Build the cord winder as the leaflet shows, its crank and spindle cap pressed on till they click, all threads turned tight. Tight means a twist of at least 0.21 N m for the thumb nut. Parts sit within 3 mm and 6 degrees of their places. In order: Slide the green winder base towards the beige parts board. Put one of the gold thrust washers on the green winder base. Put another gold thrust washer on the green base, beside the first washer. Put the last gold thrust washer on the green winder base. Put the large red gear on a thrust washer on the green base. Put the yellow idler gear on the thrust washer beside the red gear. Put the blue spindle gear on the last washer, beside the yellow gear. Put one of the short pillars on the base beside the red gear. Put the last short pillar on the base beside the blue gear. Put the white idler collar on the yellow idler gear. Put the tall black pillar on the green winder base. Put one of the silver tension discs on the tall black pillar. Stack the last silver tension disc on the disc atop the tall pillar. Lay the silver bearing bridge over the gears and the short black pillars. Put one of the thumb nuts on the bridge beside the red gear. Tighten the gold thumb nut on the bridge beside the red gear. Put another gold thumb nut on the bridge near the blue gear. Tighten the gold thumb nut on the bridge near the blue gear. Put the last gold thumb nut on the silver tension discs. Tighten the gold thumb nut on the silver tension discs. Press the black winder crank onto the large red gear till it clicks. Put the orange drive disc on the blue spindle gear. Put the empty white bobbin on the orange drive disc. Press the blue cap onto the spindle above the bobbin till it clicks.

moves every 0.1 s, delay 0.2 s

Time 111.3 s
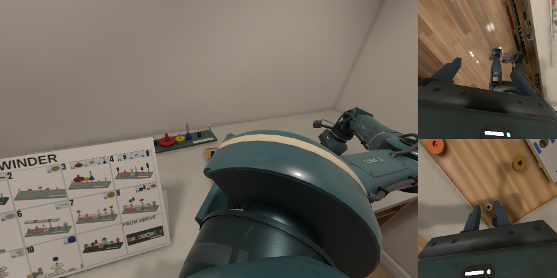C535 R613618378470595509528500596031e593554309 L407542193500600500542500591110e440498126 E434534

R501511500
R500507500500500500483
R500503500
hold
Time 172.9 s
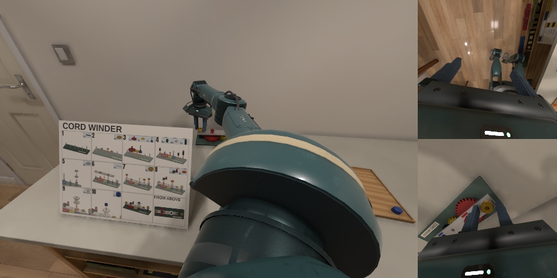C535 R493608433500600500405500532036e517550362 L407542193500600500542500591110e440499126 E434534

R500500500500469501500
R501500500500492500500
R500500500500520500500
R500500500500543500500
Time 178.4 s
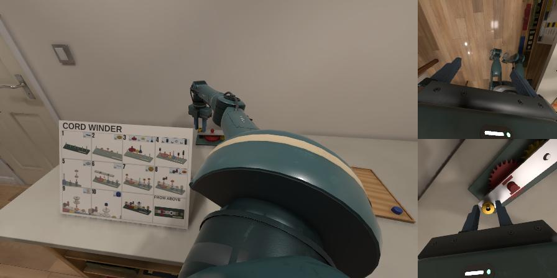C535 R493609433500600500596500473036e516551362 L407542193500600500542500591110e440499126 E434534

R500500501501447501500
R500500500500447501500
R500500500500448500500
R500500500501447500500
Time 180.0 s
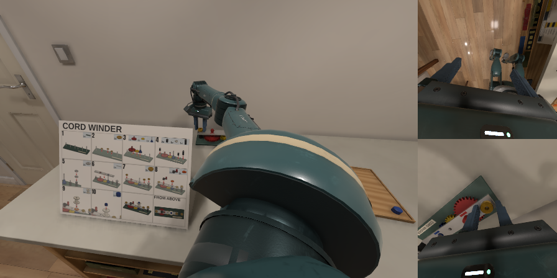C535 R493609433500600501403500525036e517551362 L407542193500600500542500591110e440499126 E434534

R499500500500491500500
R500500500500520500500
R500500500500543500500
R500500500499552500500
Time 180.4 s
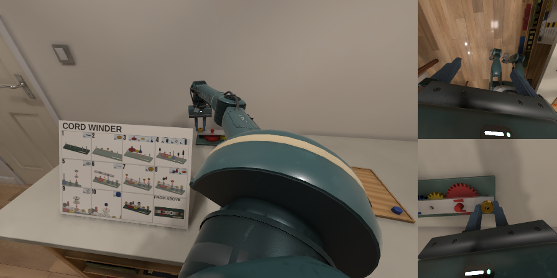C535 R493609433500600500400500494026e517551362 L407542193500600500542500591110e440499126 E434534

R499500500499553499500
R499500500499553499500
R499500500499553500500
R499500500500553500500
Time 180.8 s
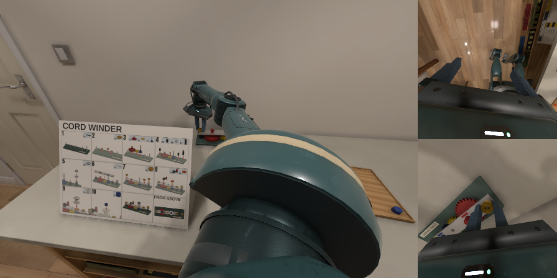C534 R494609433500600500425500566026e516551362 L407542193500600500542500591110e440499126 E434534

R498500501500553499500
R498500501499554499500
R498500501499553500500
R498500501500553500500
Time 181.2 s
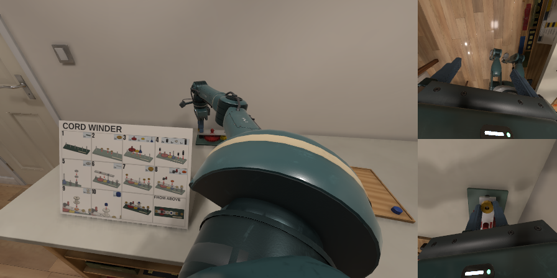C534 R494609433501600500497500600026e516551362 L407542193500600501542500591110e440499127 E434534

R498500502500553500500
R498500502500554500500
R498500502500554500500
R498500503500554500500
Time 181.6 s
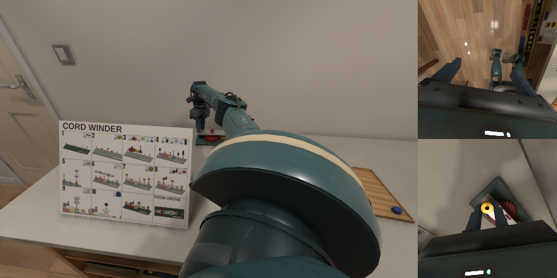C534 R494609433501600499578500563026e517551362 L407542193500600501542499591110e440499127 E434534

R499499503500553500500
R499499503501553499500
R499499503501554499500
R500499503501554499500
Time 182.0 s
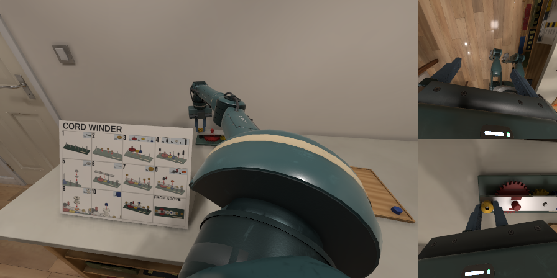C534 R493609433500600499600500497026e517551362 L407542193500600500542500591110e440499126 E434534

R500499503500553499500
R500499503500554499500
R500499503500553499500
R501499502500553499500
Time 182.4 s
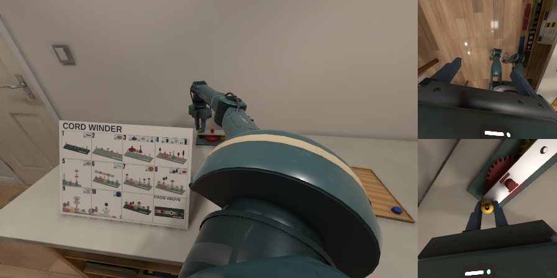C534 R493609433500600499565500424026e516551362 L407542193500600501542500591110e440499127 E434534

R501499502500554499500
R501499502500553499500
R501499501499554499500
R501499501499554499500
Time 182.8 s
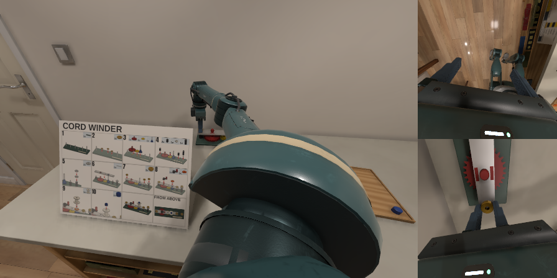C534 R493609433499600500489500401026e517552362 L407542193500600500542500591110e440499126 E434534

R501499501499549499510
R501500501499531500500
R500501500500511500500
hold
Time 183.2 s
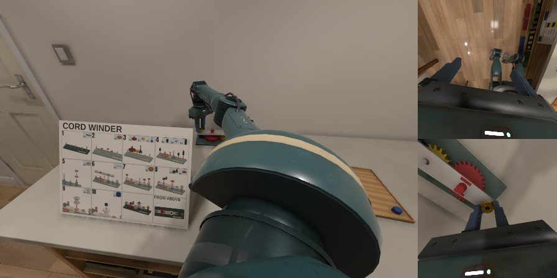C535 R493609434500600500424500435036e516551362 L407542193500600500542500591110e440499126 E434534

R500500500500500500500
hold
hold
R501500500500477500500
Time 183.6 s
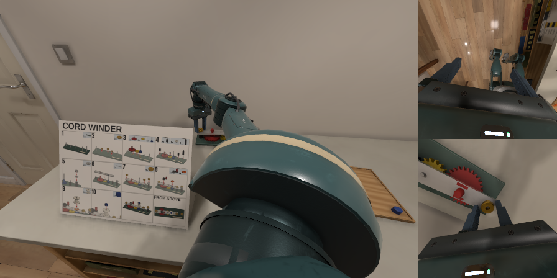C535 R493609434500600500421500438036e516552362 L407542193500600500542500591110e440499126 E434534

R500500500500455500500
R500500499501447500500
R500500499501447501500
R501500500500447501500
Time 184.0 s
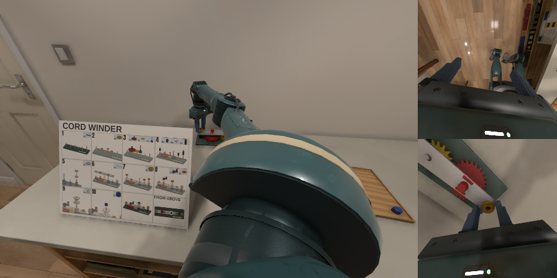C535 R493609433500600500465500406036e517551362 L407542193500600500542500591110e440499126 E434534

R499500501501447500500
R500500500501448500500
R501500500501447501500
R500500500501447501500
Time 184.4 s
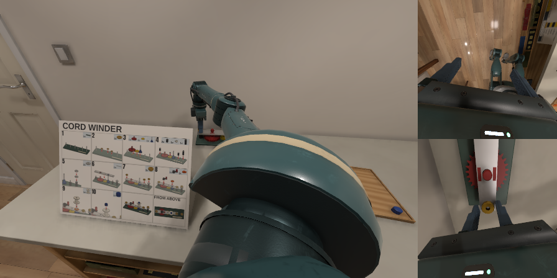C535 R493609433500600500535500406036e516551362 L407542193500600500542500591110e440499126 E434534

R500500500501447500500
R500500500500447500500
R500500500500447501500
R500500500501446501500
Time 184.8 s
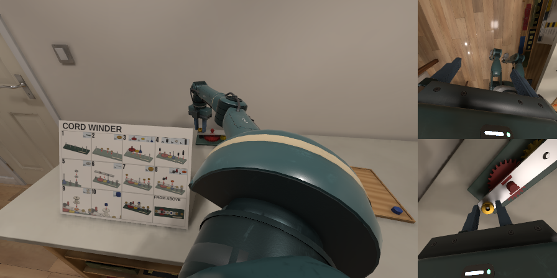C535 R493609433500600500592500461036e516551362 L407542193500600500542500591110e440499126 E434534

R500500501501447500500
R500500501501447500500
R499500500500447501500
R501500500500447501500
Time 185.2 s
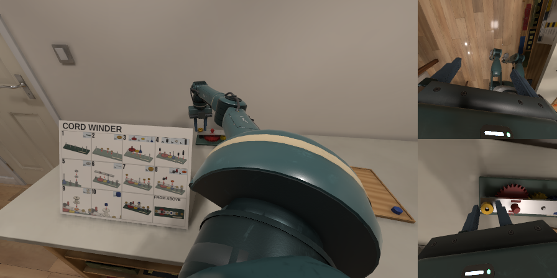C535 R493609433500600500591500541036e516551362 L407542193500600500542500591110e440499126 E434534

R500500500501447501500
R500500500501447501500
R500500500501447500500
R499500500501447500500
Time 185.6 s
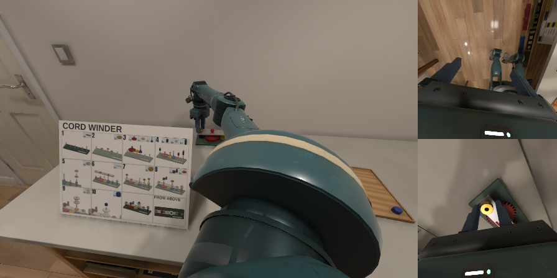C535 R493609433500600500532500595036e517551362 L407542193500600500542500591110e440499126 E434534

R500500500500446501500
R500500500500447501500
R500500500501447500500
R501500500501447500500
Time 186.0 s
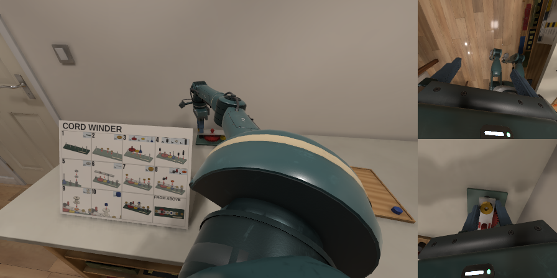C535 R493609433500600500453500588036e516551362 L407542193500600500542500591110e440499126 E434534

R500500500500447501500
R500500500500447501500
R500500500501450500480
R500500500501469500500
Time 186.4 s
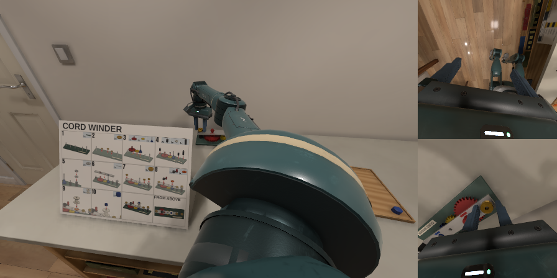C535 R493609433500600500401500516036e516551362 L407542193500600500542500591110e440499126 E434534

R500500500500492500500
R500500500499520500500
R500500500499543500500
R500500500499552499500
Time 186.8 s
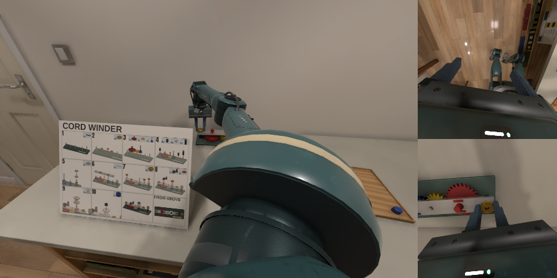C535 R493609434500600500400500494027e516551362 L407542193500600500542500591110e440499126 E434534

R499500500500553499500
R499500500500553499500
R499500500499553500500
R498499500499553500500
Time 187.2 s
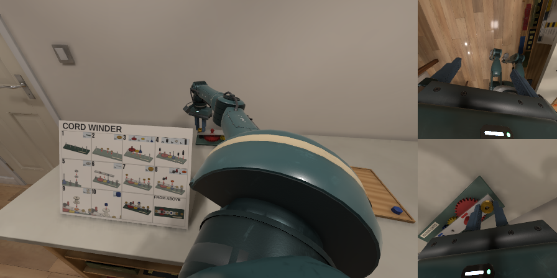C534 R494609433500600500433500574026e516551362 L407542193500600500542500591110e440499126 E434534

R498499500500553499500
R498499501500553500500
R498499501500553500500
R498499502500553500500
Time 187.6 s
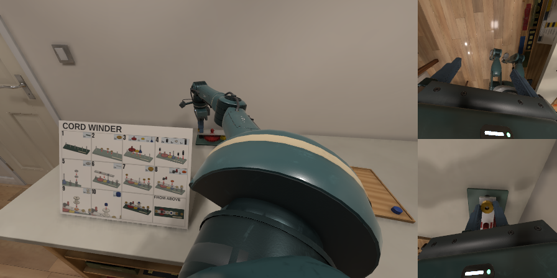C535 R494609433501600500497500600026e517551362 L407542193500600500542500591110e440499126 E434534

R498499502500553500500
R498499502500554500500
R499499502500553500500
R499499502500553500500
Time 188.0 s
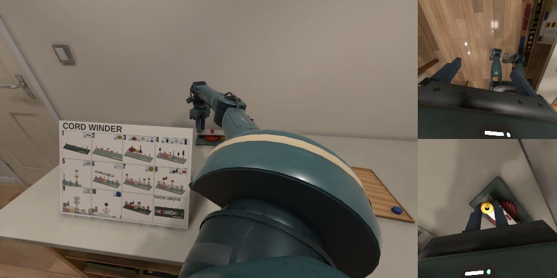C534 R494609433501600499578500562026e516551362 L407542193500600500542500591110e440499126 E434534

R499499502500554500500
R499499502500554500500
R499499502501553499500
R500499502500554499500
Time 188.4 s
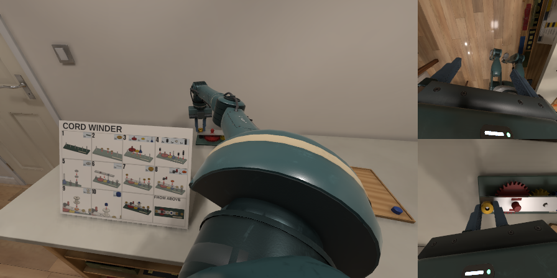C534 R493609433500600499600500496026e516551362 L407542193500600500542500591110e440499126 E434534

R500499502500554499500
R500499502500553499500
R500499502500553499500
R500499502500553499500
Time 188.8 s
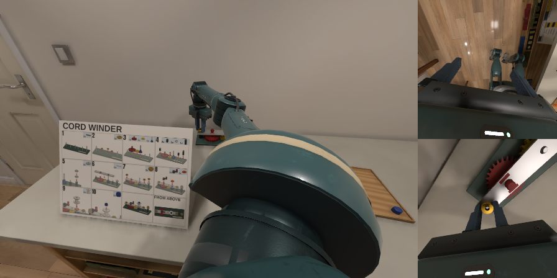C534 R493609433500600499564500424026e516551362 L407542193500600500542500591110e440499126 E434534

R500499501500553499500
R500499501500553499500
R500499501499553499500
R500499501499554500500
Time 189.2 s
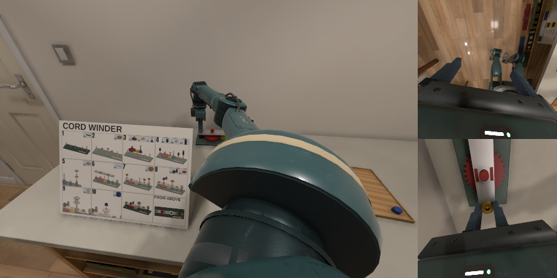C535 R493609433500600500479500402026e517552362 L407542193500600500542500591110e440499126 E434534

R500499501500550500510
R500499501500531500500
R500501500
R499501500500502500500
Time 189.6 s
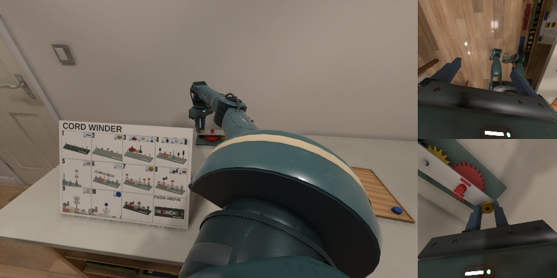C535 R493609433500600500422500437036e517552362 L407542193500600500542500591110e440499126 E434534

hold
hold
R501500500500477500500
R500500500500454501500
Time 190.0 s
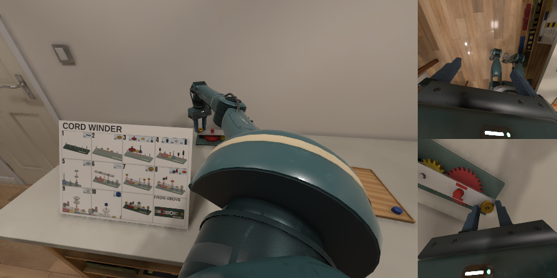C535 R493609433500600500421500439036e516552362 L407542193500600500542500591110e440499126 E434534

R500500500500448501500
R500500500501447501500
R500500500501447500500
R500500500501448500500
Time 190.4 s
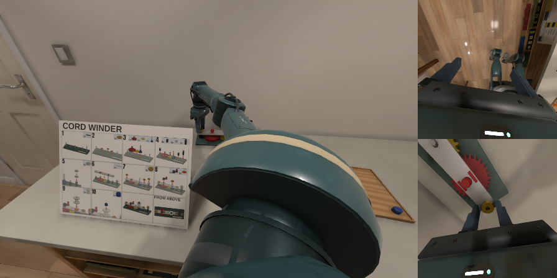C535 R493609433500600500484500401036e516552362 L407542193500600500542500591110e440499126 E434534

R499500500501447501500
R501500500501447501500
R501500500501447500500
R500500500500447500500
